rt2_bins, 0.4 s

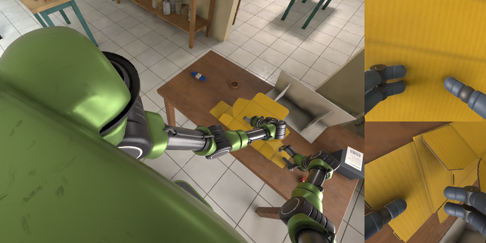R 676 -186 807, 26 64 -72, 15 71 68, 46, tips 0 -32 129, 12 31 131, -12 31 131. L 692 28 855, 46 3 -89, -8 100 -1, 47, tips 0 33 129, 12 -31 131, -12 -32 131. Base. Camera 77 45 1680, 35 34 -87, 70 -72 0

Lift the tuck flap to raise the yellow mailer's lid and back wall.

0 128 128 128 128 128 128 135 128 128 128 128 128 128 128 128 128 104 159 146 112 111 116 159 128 128 128 128 128 128 128 128 128 128 128 128
